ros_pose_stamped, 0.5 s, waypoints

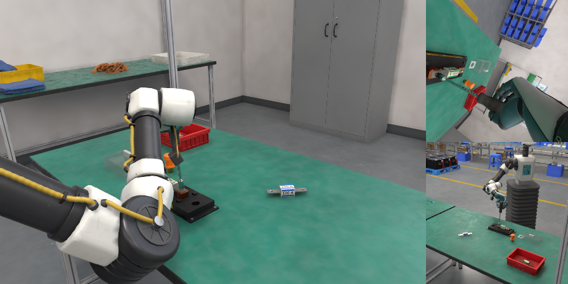R 602 -397 221, 88 -28 -39, 25 96 -15, 25, tips 15 27 124, 20 67 125, 4 67 125, -12 66 121, -28 63 109. Base. Camera -294 -554 513, 93 6 -35, 4 -100 -4
pose: {position: {x: 0.6017, y: -0.3971, z: 0.2214}, orientation: {x: 0.064, y: 0.830, z: -0.130, w: 0.539}}
gripper: {position: 0.0252}
thumb: {thumb_x: 0.0154, thumb_y: 0.0271, thumb_z: 0.1238}
index: {index_x: 0.0205, index_y: 0.0672, index_z: 0.1253}
middle: {middle_x: 0.0041, middle_y: 0.0673, middle_z: 0.1250}
ring: {ring_x: -0.0125, ring_y: 0.0659, ring_z: 0.1213}
little: {little_x: -0.0283, little_y: 0.0630, little_z: 0.1086}
base: {forward: 0.0000, left: 0.0000, turn_left: 0.000}

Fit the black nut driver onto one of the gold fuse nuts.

pose: {position: {x: 0.6014, y: -0.3963, z: 0.2204}, orientation: {x: 0.191, y: 0.797, z: -0.225, w: 0.526}}
gripper: {position: 0.0101}
thumb: {thumb_x: 0.0154, thumb_y: 0.0570, thumb_z: 0.1128}
index: {index_x: 0.0207, index_y: 0.0484, index_z: 0.1191}
middle: {middle_x: 0.0047, middle_y: 0.0581, middle_z: 0.1219}
ring: {ring_x: -0.0121, ring_y: 0.0632, ring_z: 0.1206}
little: {little_x: -0.0284, little_y: 0.0626, little_z: 0.1085}
base: {forward: -0.0001, left: -0.0001, turn_left: 0.000}
